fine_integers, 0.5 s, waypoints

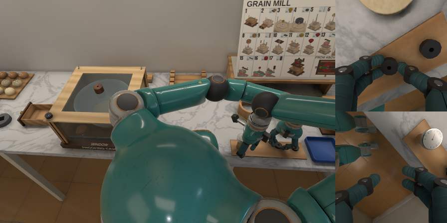R 282 -65 1004, 0 1 -100, 100 1 0, 34, tips 0 -26 145, 12 25 146, -12 25 146. L 483 -132 876, 0 0 -100, 8 -100 0, 19, tips 0 17 145, 12 -19 147, -12 -19 147. Base. Camera -159 -176 1667, 43 50 -75, 71 -70 -6
28210,-6542,100402,-22109,-22248,-79,3391,0,-2589,14539,1152,2516,14638,-1151,2507,14649,48312,-13204,87600,31385,1221,23,1861,0,1713,14538,1152,-1865,14656,-1151,-1851,14664,0,0,0

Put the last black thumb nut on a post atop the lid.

28245,-6592,100357,-22110,-22247,-79,3506,0,-2654,14529,1152,2606,14661,-1151,2650,14651,48657,-11007,91880,31384,1221,22,368,0,791,14234,1151,-1260,14467,-1151,-1053,14431,-8,0,2
